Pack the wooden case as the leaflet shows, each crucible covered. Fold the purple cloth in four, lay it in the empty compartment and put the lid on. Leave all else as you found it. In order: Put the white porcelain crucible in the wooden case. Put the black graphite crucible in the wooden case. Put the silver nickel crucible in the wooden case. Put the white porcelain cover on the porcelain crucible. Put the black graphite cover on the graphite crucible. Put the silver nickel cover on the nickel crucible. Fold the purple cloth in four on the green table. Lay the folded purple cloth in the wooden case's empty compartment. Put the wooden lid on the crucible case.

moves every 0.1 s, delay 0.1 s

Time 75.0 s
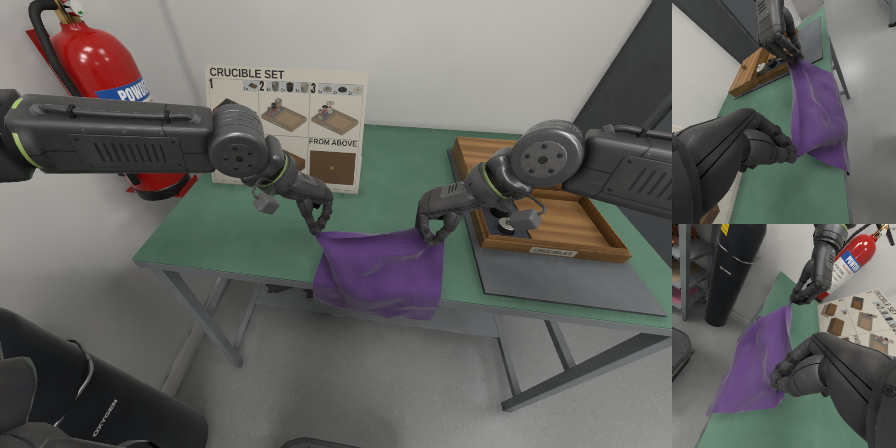C545 R542590331504600497409505541000t513533605i520539604m506542607r491536548l481534544e615539272 L491590338495600497411494454000t513463605i519456605m506454607r492464548l481465544e404531302

R509534556503503504500 L507535556503496496500
R509530557503503504500 L508530558503497496500
R509525560504503504500e472525530 L508525561504497496500e529526521
R509520561504503504500 L508520562504497495500e533527521
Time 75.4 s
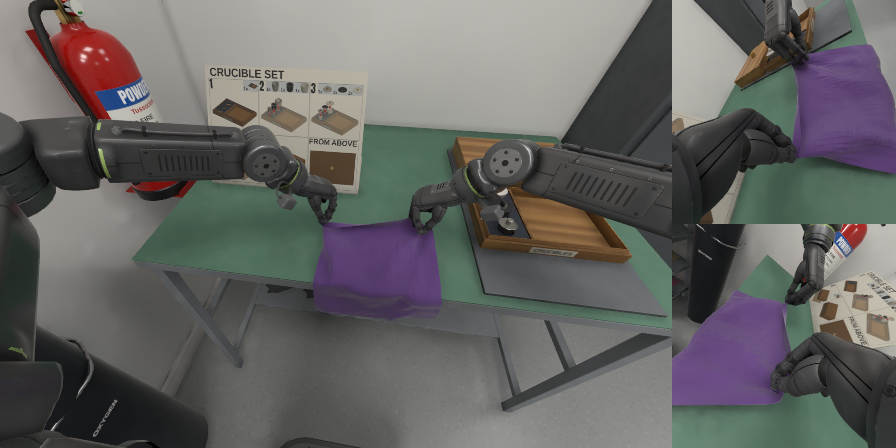C545 R545602350499600499410499544000t514533605i520539604m506542607r491536548l481534544e608548282 L493602357500600499413499451000t513463605i519456605m506454607r492464548l481465544e411540310

R509515561504503504500 L508516561504498496500
R509512557503503504500 L508513557504498496500
R507509547503502503500 L507509547503498496500
R505507534 L505506535
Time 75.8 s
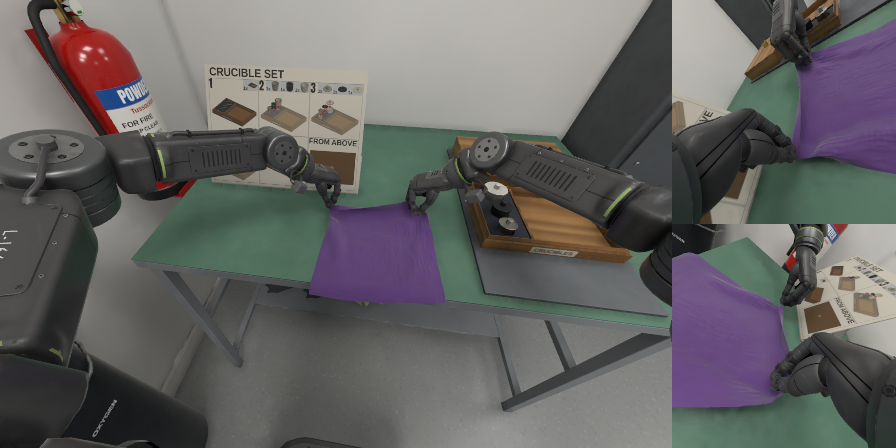C545 R548609371494600502412494546000t514533605i520539604m506542607r491536548l481534544e596556292 L497609378504600502414505449000t514463605i519456605m506454607r492464548l481465544e422549316

R502503519502501501500 L503503520502499498500
hold
hold
hold
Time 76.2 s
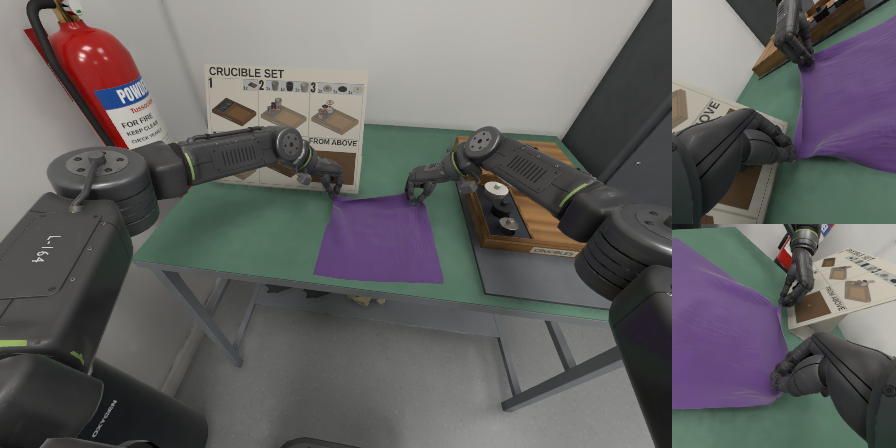C545 R550611380492600504412492547000t514533605i520539604m506542607r491536548l481534544e586560297 L498611388507600504415508448000t514463605i519456605m506454607r492464548l481465544e429555318

hold
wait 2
L500498499
R499498498
hold
